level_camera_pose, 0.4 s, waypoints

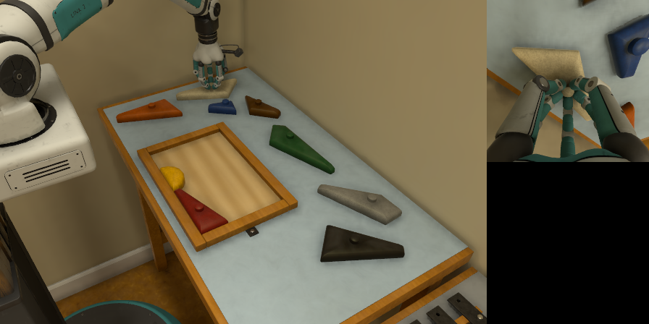R -119 721 1264, 0 100 0, -91 0 -41, 18, tips 0 -18 147, 17 -5 147, 10 14 147, -9 13 147, -16 -5 147. Base. Camera 763, -1 65 76, 100 2 0
R470680566500600500409500459018t500500500i500500500m500500500r500500500l500500500 B500500500

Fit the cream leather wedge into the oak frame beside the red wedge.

R470680566500600500409500459014t500527484i467510475m479471474r519473475l532510475
